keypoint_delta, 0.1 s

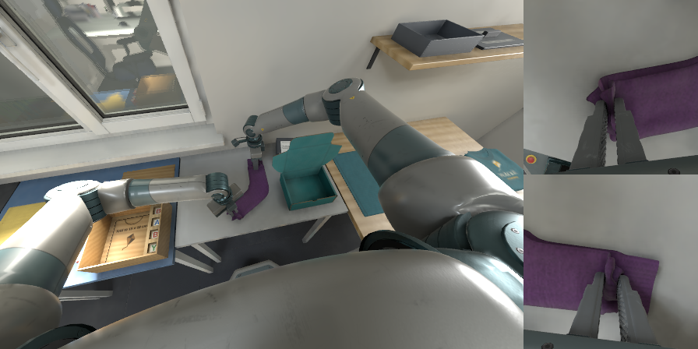R -33 731 545, 0 100 0, -16 0 99, 18. L -125 732 292, 6 100 7, 73 -9 68, 11. Base. Head -15 56. Camera 747, 0 83 56, 100 0 0

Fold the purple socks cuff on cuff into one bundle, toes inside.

R501506500499500505500500495 L500505500496500497503499503 B500500500
